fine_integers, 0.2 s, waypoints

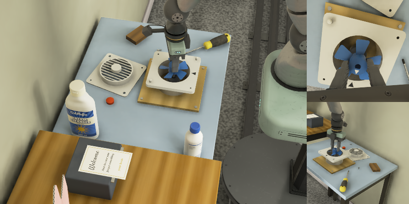R 430 43 839, 0 0 -100, 32 -95 0, 33. Camera 279 1111 1932, 13 -63 -77, -98 -20 0
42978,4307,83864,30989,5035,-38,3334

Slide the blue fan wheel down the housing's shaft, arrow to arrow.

42979,4308,82964,30983,5036,-44,0
